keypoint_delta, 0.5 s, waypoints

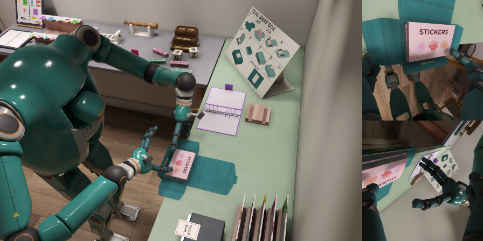R -118 879 685, 54 38 75, -35 -70 62, 126, tips 0 -82 141, 12 81 143, -12 81 143. L -52 903 742, -14 87 -47, -25 -49 -84, 126, tips 0 80 142, 12 -80 142, -12 -79 143. Base. Camera 989, -4 73 69, 100 5 0

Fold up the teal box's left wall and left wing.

R523503500497503500499501500t500500500i500500500m500500500 L503530585488408469468488407t500493503i500505503m500505503 B500500500
